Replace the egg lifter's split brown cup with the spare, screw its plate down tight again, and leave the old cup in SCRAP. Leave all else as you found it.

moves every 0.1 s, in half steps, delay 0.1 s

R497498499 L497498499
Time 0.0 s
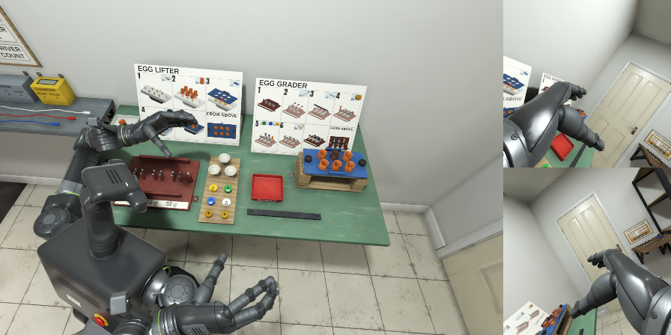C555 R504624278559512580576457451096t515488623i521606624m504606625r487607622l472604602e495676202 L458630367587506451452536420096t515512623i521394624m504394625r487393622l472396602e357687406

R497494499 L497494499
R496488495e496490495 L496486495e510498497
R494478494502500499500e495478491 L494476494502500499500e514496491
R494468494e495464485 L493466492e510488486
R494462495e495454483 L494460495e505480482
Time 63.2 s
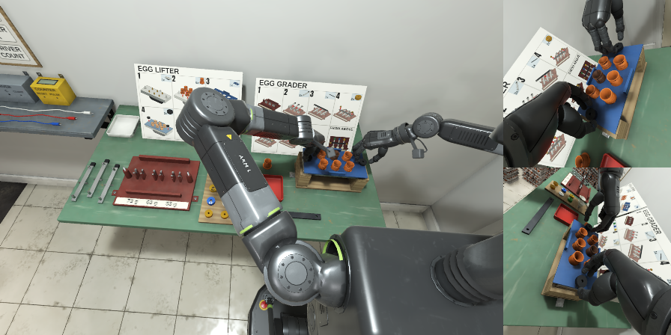C555 R611676388500600500408500538030t515525625i524569625m506570625r490540564l479539558e689601331 L561676390500600500425500434030t515476624i524431626m506431625r490460566l478461559e482589343

R499498496500548500500l500500501 L498498501500548500500
R499496496500546500500 L497498499500548500500
R496498495500546500500e476454503 L497498499500546500500
R499498496500546500500e496496501 L499498498499546498500
R499498498500546500500e515530500 L501498497499546498500
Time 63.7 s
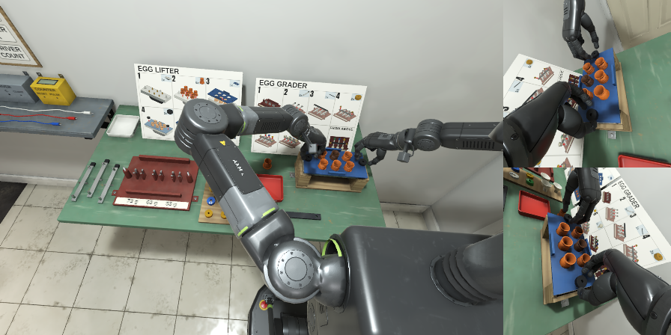C555 R611677387500600500430500572030t515525625i524569625m506570625r490540566l479539559e684588331 L561676391500600500405500468030t515476624i524431626m506431625r490460566l478461559e478602344

R502498499500546500500e521546500 L501498497500548500500
R502500499500562500500e515570508 L501498497501562502500
R502500499500588500500e493570523 L499498498501588502500
R500498500500610500500 L499498498500608500500
R498496501500620500500e429516554 L500498500500620500500
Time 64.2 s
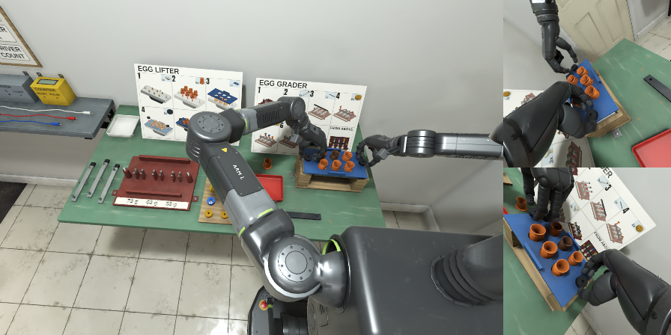C555 R612677387500600500481500598030t515525625i524569625m506570625r490540566l479539559e684602335 L561676391499600501403499526030t515476624i524431626m506431625r490460566l478461559e487612350

R497500499500622500500 L499502498500624500500e615520546
R497498497500624500500 L499498498501624502500
R499496496499626498500e398508549 L501496497501626502500
R500506494497626499500 L501506497501626504500
R499508496497626499500e403512533 L499508498501626504500e605496513
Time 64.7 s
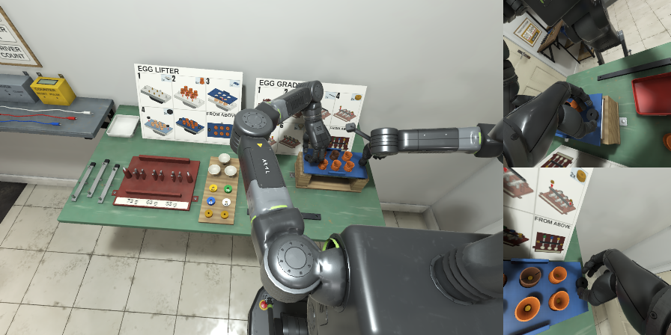C555 R611677388499600501570501571030t515525625i524569625m506570625r490540566l479539559e666605346 L561676391501600501467500594030t515476624i524431626m506431625r490460566l478461559e509615357

R499510496497624499500e415516525 L497508499501624504500e579486504
R497504497499602498500e435512514 L500504500501602504500e555486502
R497502497500556500500 L499500498501558504500
R499500498500518500500
L497498499
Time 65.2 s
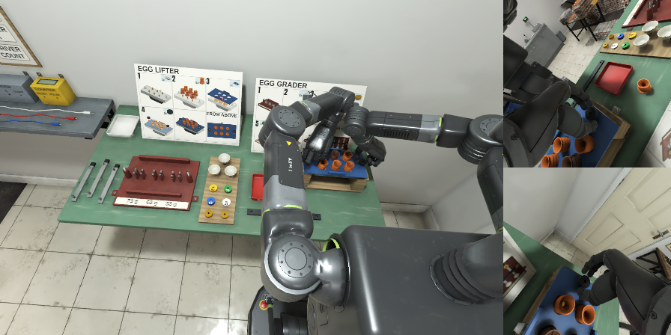C555 R611679388500600500599500488030t515524625i524569625m506570625r490540566l479539559e649608351 L561678391501600500554500584030t515476624i524431626m506431625r490460566l478461559e525613358

hold
Rt500503500i500498500m500499501 Lt500497500i500503500m500502500
R499498496500498500500t500506500i500495500m500496501 L499498498502498499500t500495500i500506500m500505500
R501500496500496500500i500495500 L500500500502496499500t500495500
R501500497500494500500t500500499i500496500m500494500 L498498501500494500500t500499500i500501500m501500500
